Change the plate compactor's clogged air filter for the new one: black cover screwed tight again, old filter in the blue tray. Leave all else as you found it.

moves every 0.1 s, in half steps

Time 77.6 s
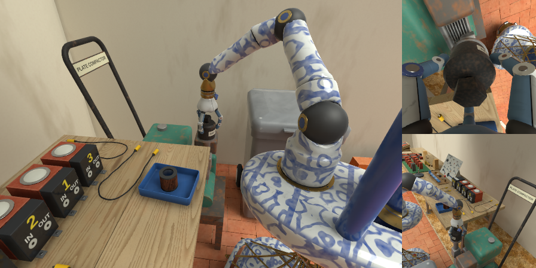C533 R508627463500600500550500413077t500454646i542524647m460523646e569518437

R500500500500612500500
R500500500499618499500
R500500500499618499500e475484480
R499500499500618500500
R499500499500618500500
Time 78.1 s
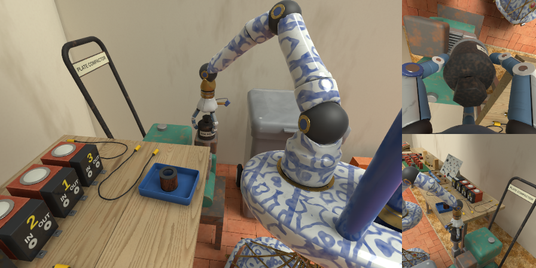C533 R508627463500600500450500414077t500454646i542523647m460523646e562513431

R499500499499618499500
R499500499497616500500
R499500499497616500500
R499500499499618499500
R499500499499618499500
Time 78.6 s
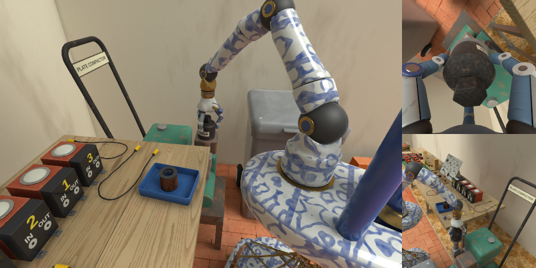C533 R508627463500600500400500502077t500453646i542523647m460523646e554510425

R499500499500618500500
R499500499500616500500
R499500499500616500500e478496483
R497500500499618501500
R497500500499618501500
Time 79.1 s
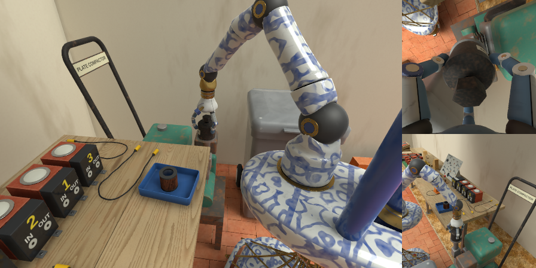C533 R508627463500600500454500589077t500453646i541523647m460522646e547508419

R497500500499618501500
R497500500499618499500i484490497m517491497
R499500501499616499500
R499500501500616500500
R500500500500618500500
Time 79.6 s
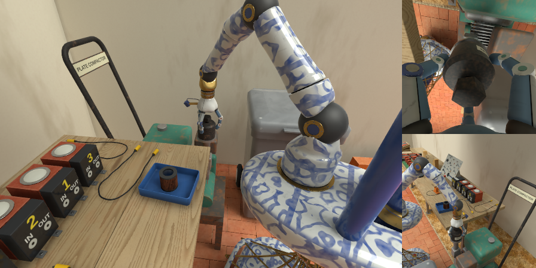C533 R508627463500600500556500583077t500453646i541523647m459522646e539508413

R499502501500618500500
R499502501500618500500
R499500501500612500500
R499500501500600500500i484488497
R499502501500586500500
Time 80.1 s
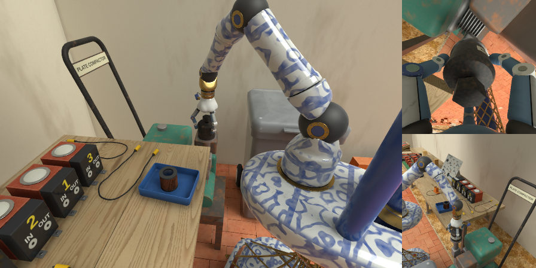C533 R508627462500600500600500496077t500454646i541524647m459523646e531510407

R499502501500570500500
R499500501500556500500
R499500501500546500500
R501502501500538500500
R501502501500532500500
